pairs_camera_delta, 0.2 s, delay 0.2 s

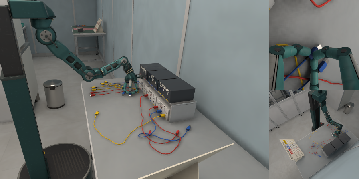R -32 33 1311, -5 98 -18, -87 -13 -47, 10, tips 0 -18 137, 5 3 133, -14 8 137. Base. Camera 596, 3 -90 -42

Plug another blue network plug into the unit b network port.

position x=+0 y=+0 z=+0 rotation rx=-0.1 ry=-0.1 rz=+0.1 grip=-10 thumb thumb_x=+0 thumb_y=+8 thumb_z=-5 index index_x=-5 index_y=-3 index_z=-3 middle middle_x=+11 middle_y=-6 middle_z=-7 | base forward=+0 left=+0 turn_left=+0.0
